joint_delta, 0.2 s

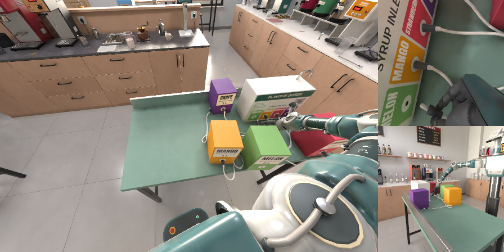R joints 76 89 -127 69 -36 19 -107, 394 -645 54, 73 39 -56, -19 -67 -72, 3, tips 16 34 124, 16 58 125, 7 45 62, -10 43 56, -22 42 51. Torso joints 836. Base. Camera 119 -37 690, 56 -24 -80, -40 -92 0

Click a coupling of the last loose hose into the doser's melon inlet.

R480478504466601516390497t501515495i502486495m500500500r499499500l501499501 B500500500
